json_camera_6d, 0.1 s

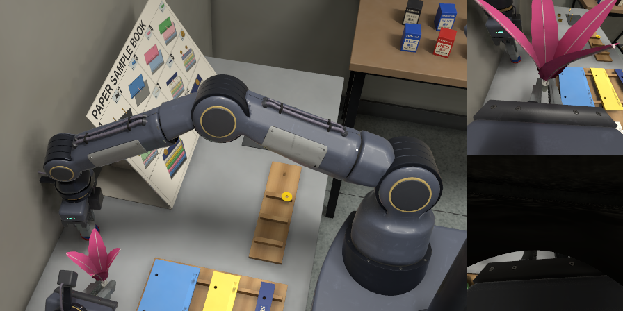R -307 143 1297, 0 63 78, 5 -78 63, 28. L -236 240 1132, 22 -26 94, 96 21 -17, 12. Base. Camera 1134, 0 -63 -78
{"right": {"position": [-0.307, 0.143, 1.297], "rotation": [-0.999, -0.041, 0.032, 0.052, -0.777, 0.628], "gripper": 0.028}, "left": {"position": [-0.236, 0.240, 1.132], "rotation": [0.154, -0.944, -0.292, 0.963, 0.210, -0.170], "gripper": 0.012}, "base": [0.000, 0.000, 0.000]}

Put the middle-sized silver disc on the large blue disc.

{"right": {"position": [-0.308, 0.151, 1.306], "rotation": [-0.999, -0.042, 0.029, 0.051, -0.777, 0.628], "gripper": 0.026}, "left": {"position": [-0.236, 0.240, 1.132], "rotation": [0.154, -0.944, -0.292, 0.963, 0.210, -0.170], "gripper": 0.000}, "base": [0.000, 0.000, 0.000]}
